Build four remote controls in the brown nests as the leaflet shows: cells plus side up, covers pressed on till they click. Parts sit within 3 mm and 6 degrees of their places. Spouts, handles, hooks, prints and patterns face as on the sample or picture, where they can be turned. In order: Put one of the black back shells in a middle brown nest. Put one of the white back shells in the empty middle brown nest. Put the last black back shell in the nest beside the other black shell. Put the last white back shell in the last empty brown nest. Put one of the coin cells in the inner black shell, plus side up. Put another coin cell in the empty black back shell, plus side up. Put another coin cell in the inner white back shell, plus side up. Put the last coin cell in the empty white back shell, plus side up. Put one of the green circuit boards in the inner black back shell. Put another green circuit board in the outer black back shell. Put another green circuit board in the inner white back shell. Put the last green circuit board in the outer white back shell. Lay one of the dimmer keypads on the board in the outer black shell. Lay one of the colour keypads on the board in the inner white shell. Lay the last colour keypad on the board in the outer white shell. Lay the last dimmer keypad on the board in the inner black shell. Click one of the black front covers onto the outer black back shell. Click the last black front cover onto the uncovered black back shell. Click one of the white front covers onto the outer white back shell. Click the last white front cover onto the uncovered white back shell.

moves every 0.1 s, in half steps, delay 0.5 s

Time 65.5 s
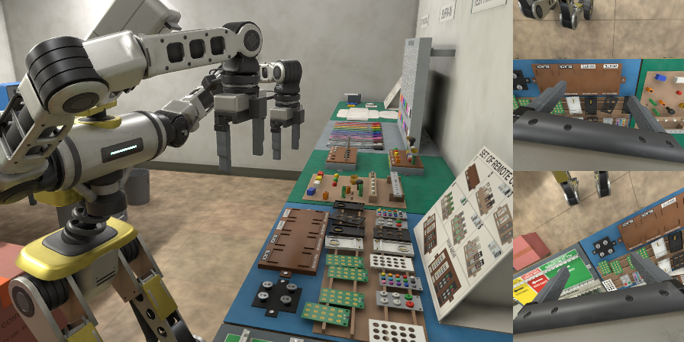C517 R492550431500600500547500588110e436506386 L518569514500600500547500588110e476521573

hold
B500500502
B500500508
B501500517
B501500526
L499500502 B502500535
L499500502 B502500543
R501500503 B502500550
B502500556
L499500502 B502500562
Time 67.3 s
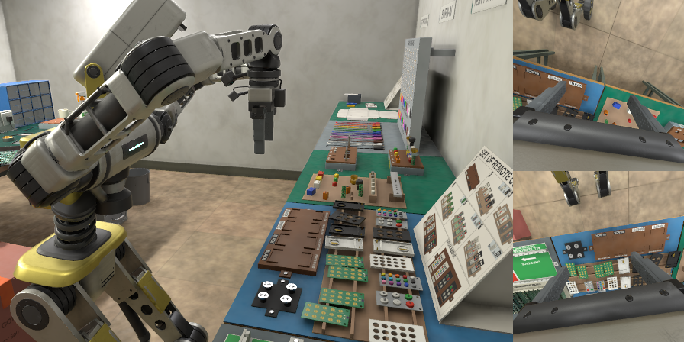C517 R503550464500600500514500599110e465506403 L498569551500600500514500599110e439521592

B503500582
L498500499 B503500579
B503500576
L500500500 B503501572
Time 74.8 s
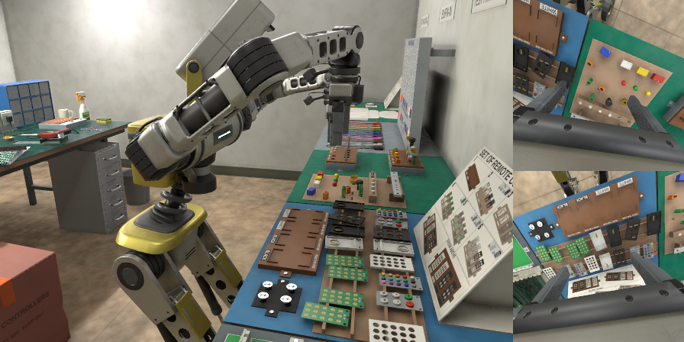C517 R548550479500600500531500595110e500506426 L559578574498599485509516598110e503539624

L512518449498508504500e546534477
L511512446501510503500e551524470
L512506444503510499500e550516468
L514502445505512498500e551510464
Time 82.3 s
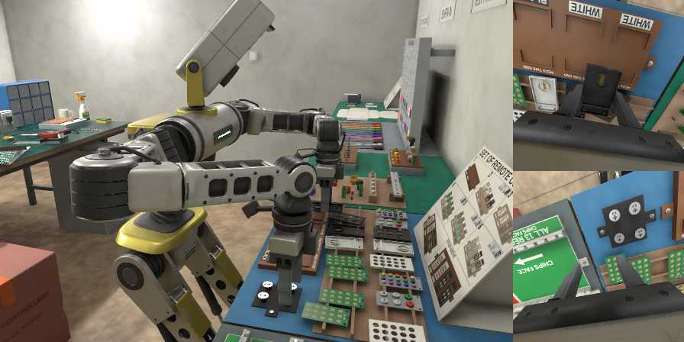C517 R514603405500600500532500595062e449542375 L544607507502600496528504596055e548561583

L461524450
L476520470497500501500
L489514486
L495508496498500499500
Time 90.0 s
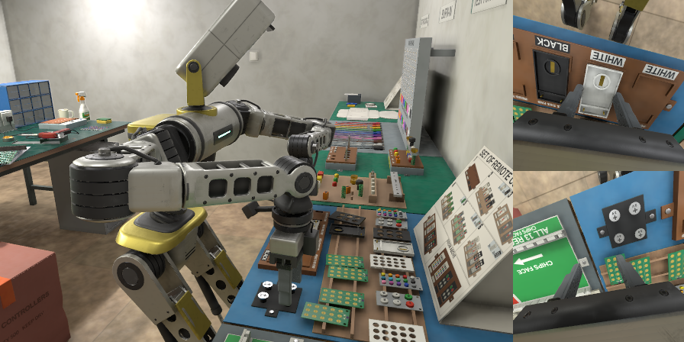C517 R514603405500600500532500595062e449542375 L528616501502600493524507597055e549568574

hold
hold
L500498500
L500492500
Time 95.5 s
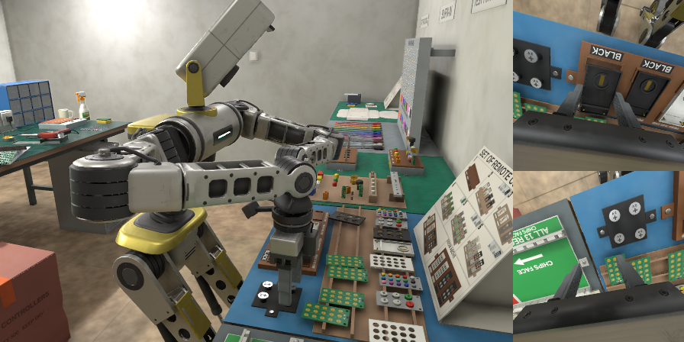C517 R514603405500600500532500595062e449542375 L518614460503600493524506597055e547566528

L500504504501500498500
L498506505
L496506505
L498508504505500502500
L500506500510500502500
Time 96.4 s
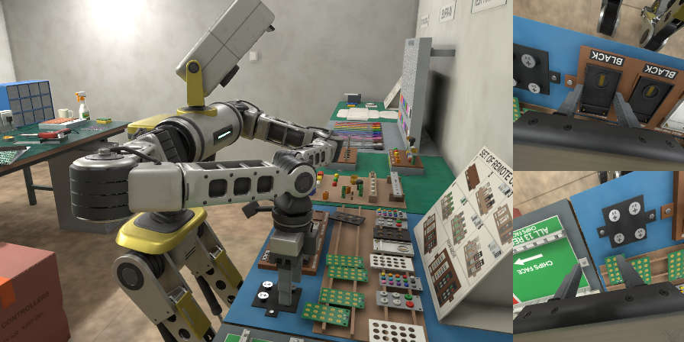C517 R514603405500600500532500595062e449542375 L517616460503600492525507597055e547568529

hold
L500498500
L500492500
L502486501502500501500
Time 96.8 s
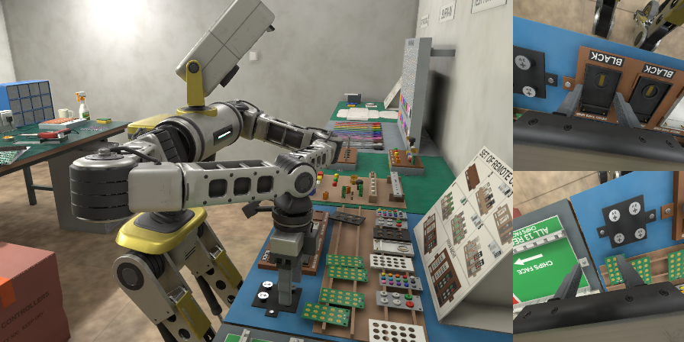C517 R514603405500600500532500595062e449542375 L517617460501600499525500597063e546568526

L504480500
L509478500
L529478504
L550478510
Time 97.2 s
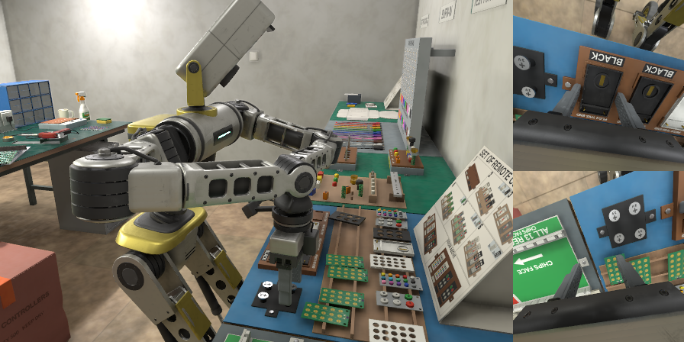C517 R514603405500600500532500595062e449542375 L517617460501600500525500597063e546568526

L575480514
L592482515
L604488518
L606492517
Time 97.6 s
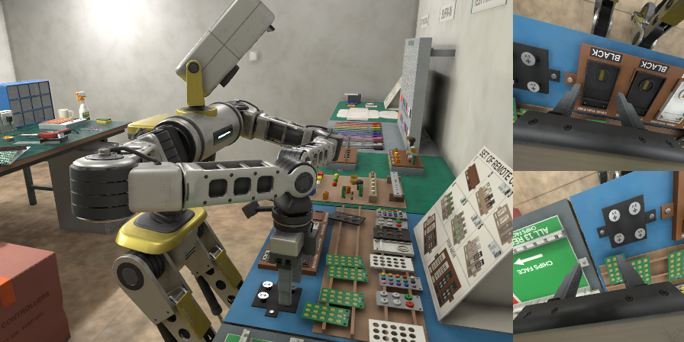C517 R514603405500600500532500595062e449542375 L519613460500600500525500597063e546566526

L608498518e509484528
L610504519
L612514520
L613518518
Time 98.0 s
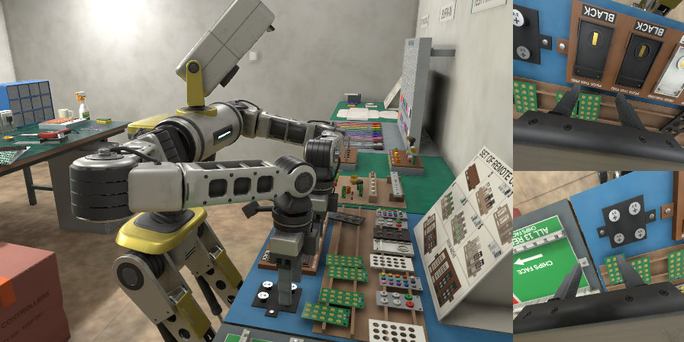C517 R514603405500600500532500595062e449542375 L536609463500600500525500597063e549563532

L603520516
L586518515
L555514510
L529508504
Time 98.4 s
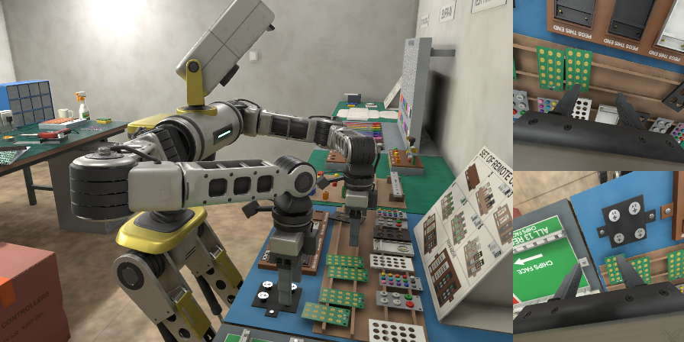C517 R514603405500600500532500595062e449542375 L559609467500600501525500597063e551560538

L511502500
hold
hold
hold
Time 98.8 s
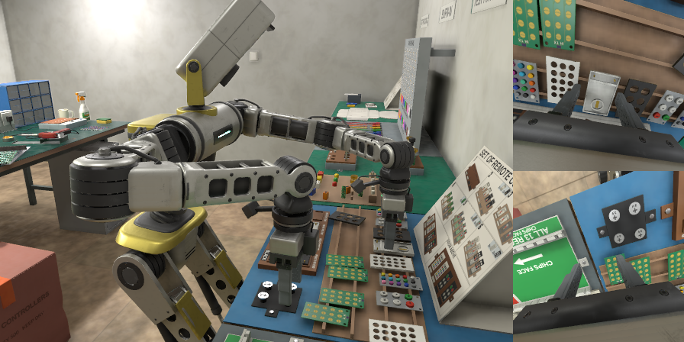C517 R514603405500600500532500595062e449542375 L580613470500600500525500597063e551560537

L498506499
L498514499
L500518500
L500516500
L500510500
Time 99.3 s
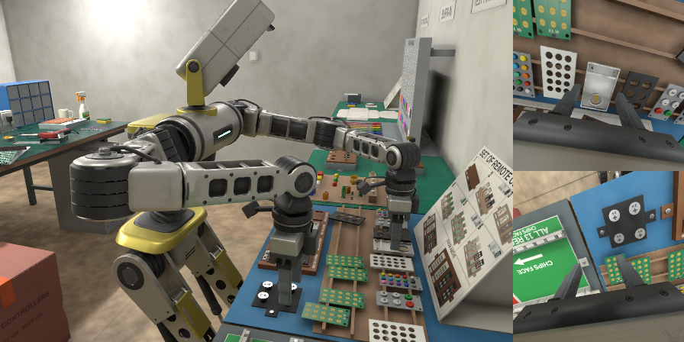C517 R514603405500600500532500595062e449542375 L582613471500600500525500597063e551560535

L500506500
hold
L500502500499500502490
hold
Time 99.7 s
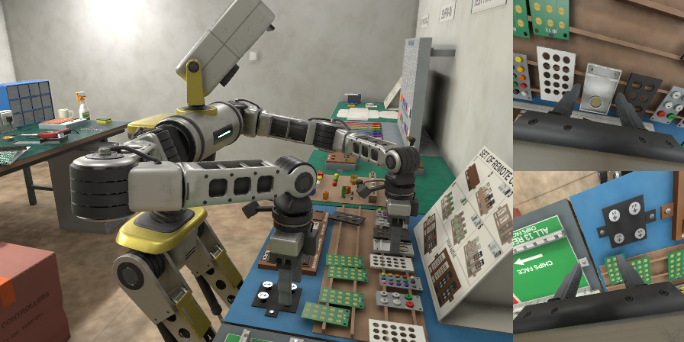C517 R514603405500600500532500595062e449542375 L582616470500600500525499597063e551561535

hold
hold
L500498500
L500492500
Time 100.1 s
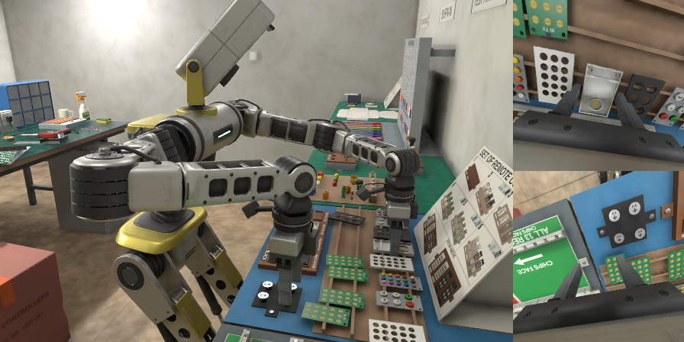C517 R514603405500600500532500595062e449542375 L582617470500600500525500597063e550562535

L500482500
L499476502500502500500
L496474505500508500500
L484478515498528499500e510486526
L475482526498550499500e511486549
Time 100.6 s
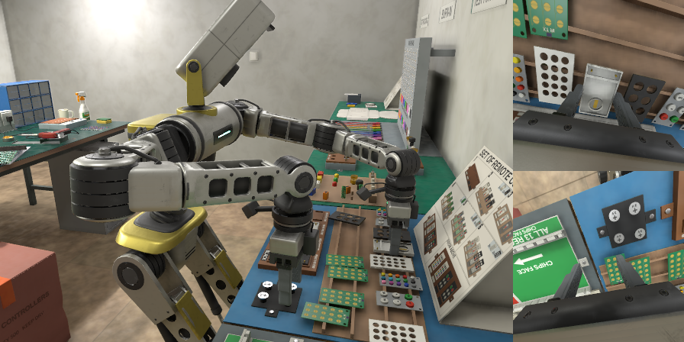C517 R514603405500600500532500595062e449542375 L582617470500600500525500597055e550562535

L464484541498572499500
L454484547498586499500
L451486550499594497500
L450488552499596497500
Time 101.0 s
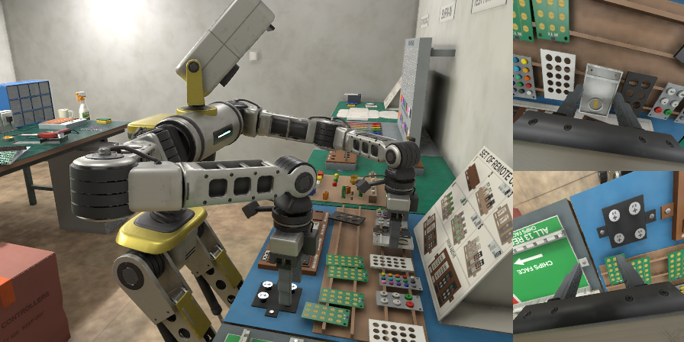C517 R514603405500600500532500595062e449542375 L581612471500600500530500595055e551560536

L449490554499598497500
L449492554499598497500e496494562
L450496552499596497500e493494565
L449498554499596497500e490494561
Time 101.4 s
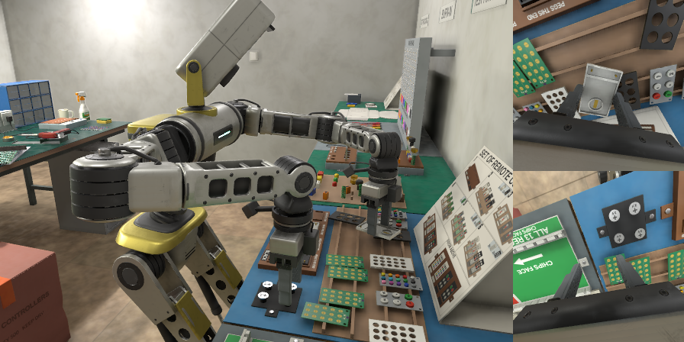C517 R514603405500600500532500595062e449542375 L573609480501600498575501566055e553559549

L448502556500596496500
L448504556500598496500
L449510554500598496500
L449512554501596494500
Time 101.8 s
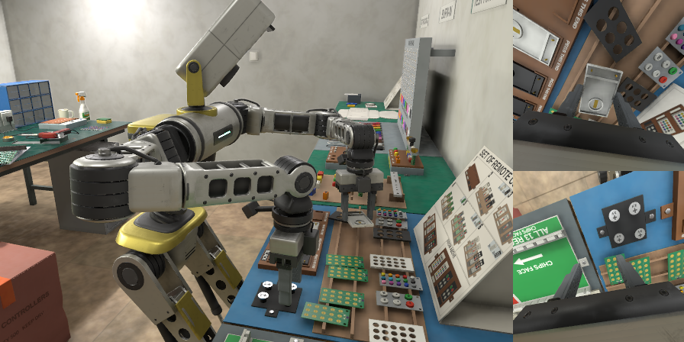C517 R514603405500600500532500595062e449542375 L562607491502600496600498499055e553558563

L447514555501596494500
L446516557501596494500
L449518554501590494500e470496557
L456520548501580494500
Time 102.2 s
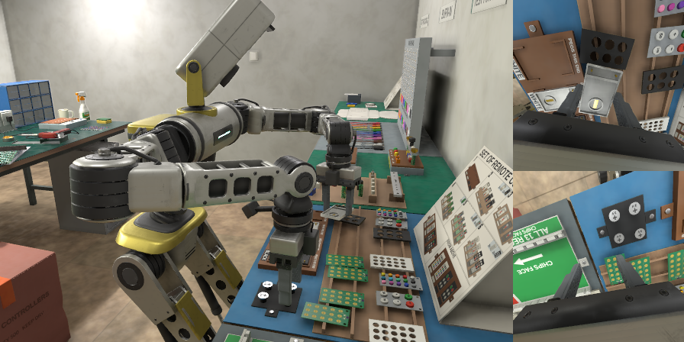C517 R514603405500600500532500595062e449542375 L551607503502600494575495434055e550558577

L469518534502558496500
L480518520501536498500
L492514507501518498500
L498508504
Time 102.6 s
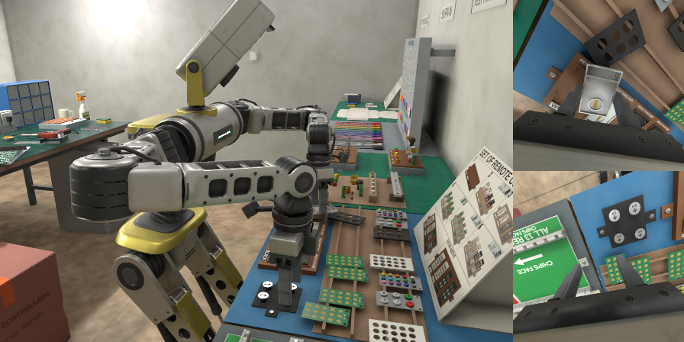C517 R514603405500600500532500595062e449542375 L540611515502600492514492401055e545559589

hold
hold
hold
L500502500
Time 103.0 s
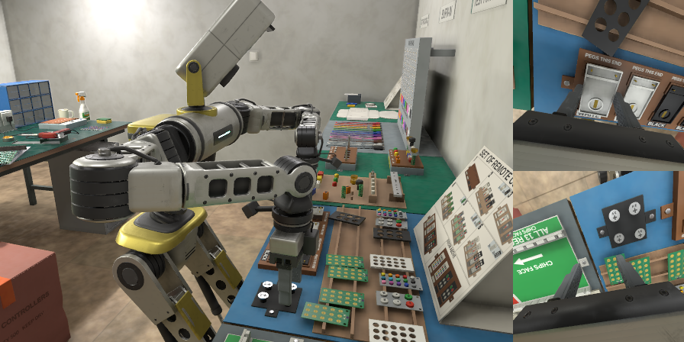C517 R514603405500600500532500595062e449542375 L534615521502600492476493403055e540559597

L499504502
L497506503
L496506505
L497508503506500501500
L499508502510500502500
L501506498510500502500
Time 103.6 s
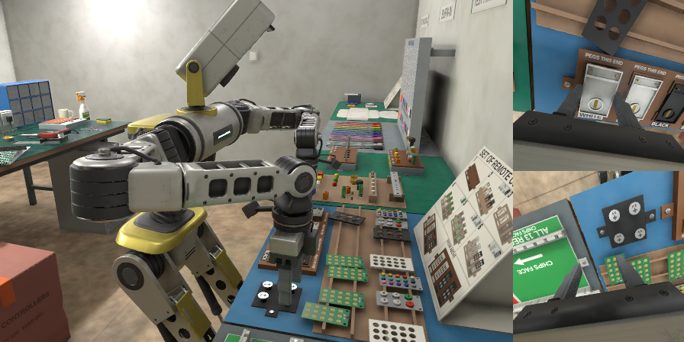C517 R514603405500600500532500595062e449542375 L534615522503600492475493403055e540560598

L501504498507500503508
L501502498504500502500
L501500498502500501500
hold
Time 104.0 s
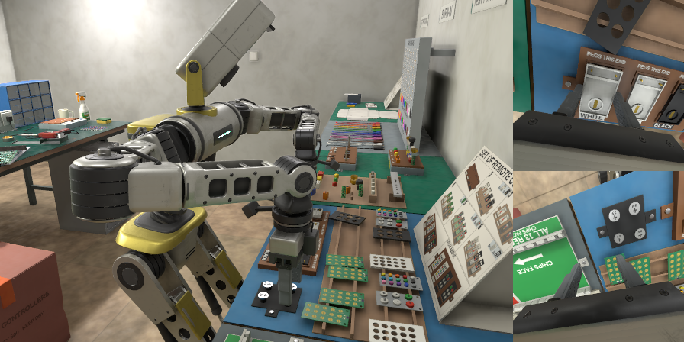C517 R514603405500600500532500595062e449542375 L533617522503600494475495403055e540560597

R500500500500500500467
R499502506 L502494501
R500508515 L500486500
R498518534500498500500e515496500 L499478502500496500500
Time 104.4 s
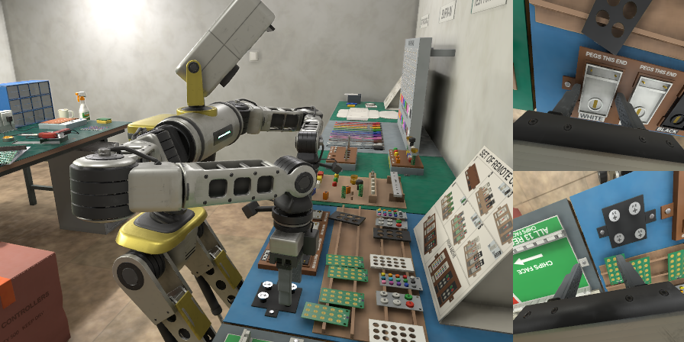C517 R514603405500600500532500595062e449542375 L533617522501600499475500403063e542561594

R496530549e525494503 L501476503500490500500
R496538553501498498500e529496504 L506472507500472500500
R496538547501496498500 L508470512499450502500
R497528531 L511466520499426502500
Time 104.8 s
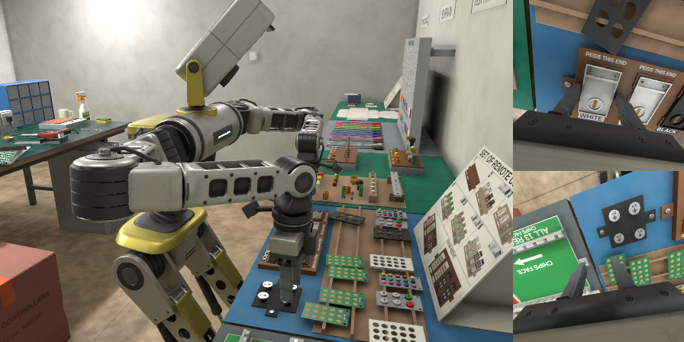C517 R514604405500600500532500595030e449542375 L533617522501600500475500403063e542560594

R499516517 L514466528500410500500
R499506506 L518464532502402501500e480476530
L521464536502400501500
L524466539500398500500
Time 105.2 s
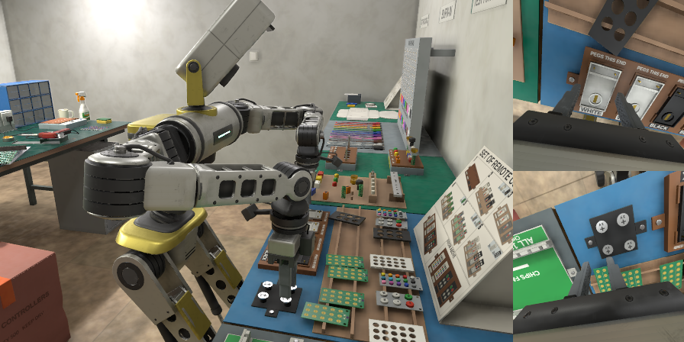C517 R513609414500600500531500595029e454541376 L534612523501600500485500401063e542558594

L526470545500398500500
L529472548500400500500
L530472551500400500500
L532474556500400500500
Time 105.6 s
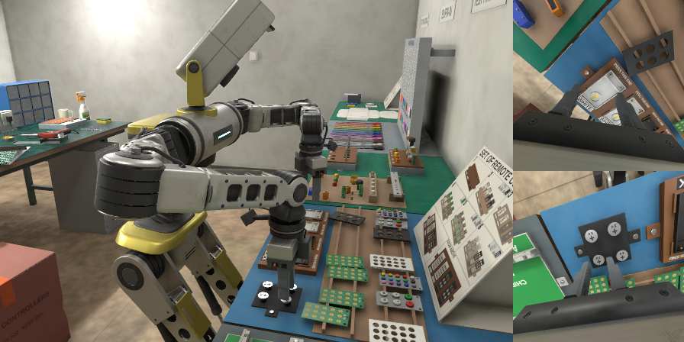C517 R513614419500600500530500596029e457542376 L537604528500600500545500411063e538554600

L533476559500400500500
L535480564502400501500
L538480566502400501500
L540482571500400500500
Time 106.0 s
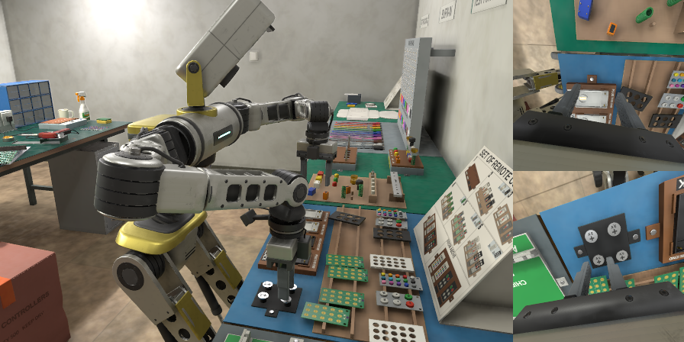C517 R513614419500600500530500596029e457542376 L542598537500600500594500465063e531552608

L542484572500402500500
L537488568500412500500
L533492559500428500500
L521494540500452500500
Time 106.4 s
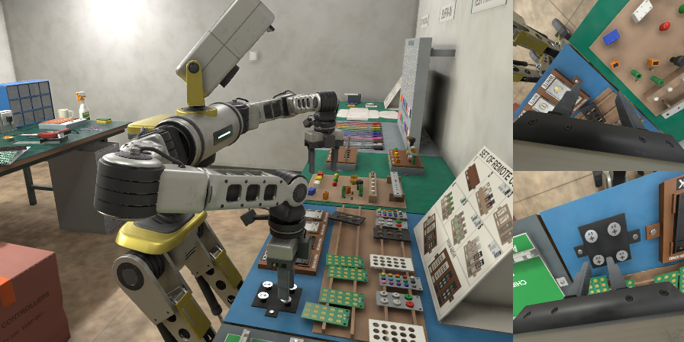C517 R513613419500600500530500596029e457542376 L549592550500600500593500538063e522550616

L512498521502476501500
L506500507503492499500
L502500501501498498500
hold
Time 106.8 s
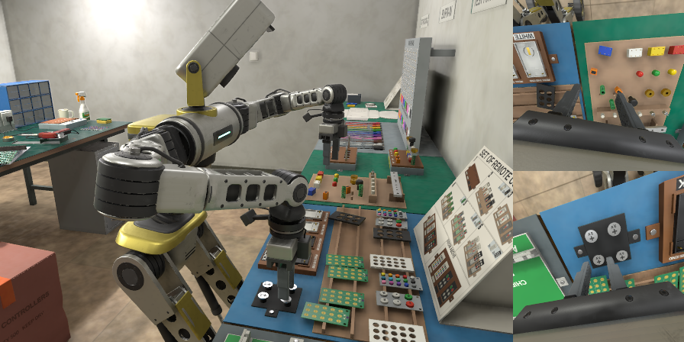C517 R513613419500600500530500596029e457542376 L558589565500600499545501589063e514550620

hold
R500508500
R500514500
R500518500500498500500
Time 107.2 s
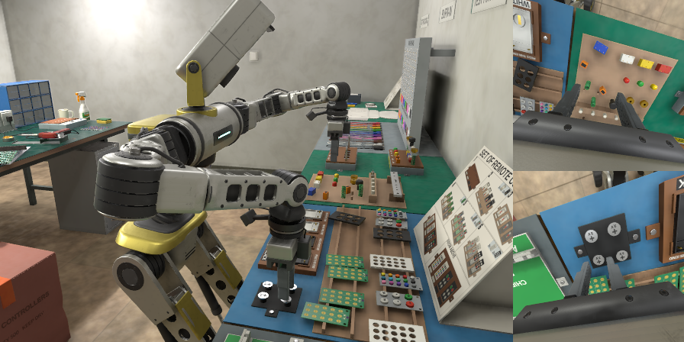C517 R513613418500600500530500596029e457542376 L561588571500600500523500597063e513550621

R500518500
R498512499
R500506500
R500504500
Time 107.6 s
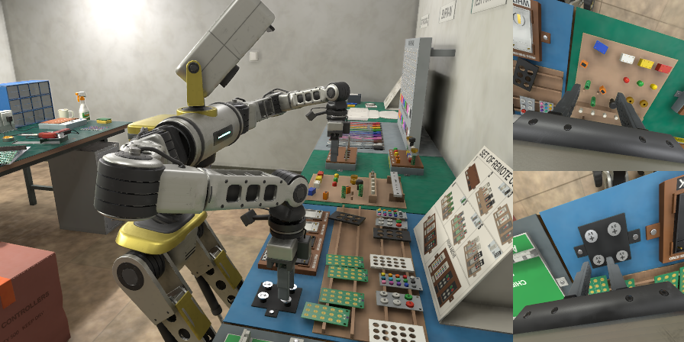C517 R513614419500600500530500596029e457542376 L561588571500600500523500597063e512550621

hold
hold
R500500500500500500490
hold
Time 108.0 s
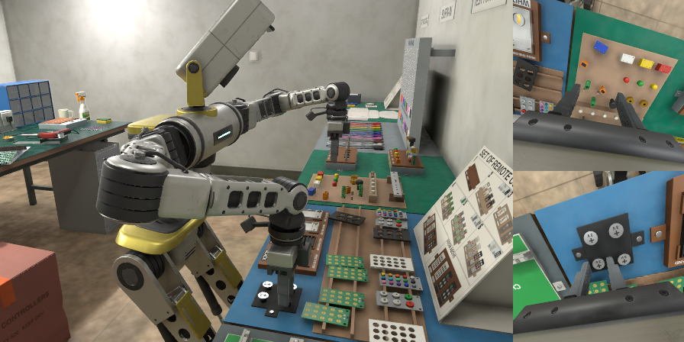C517 R513617418500600500529500596029e457543376 L561588571500600500523500597063e512550621

hold
hold
R500498500
R500490500
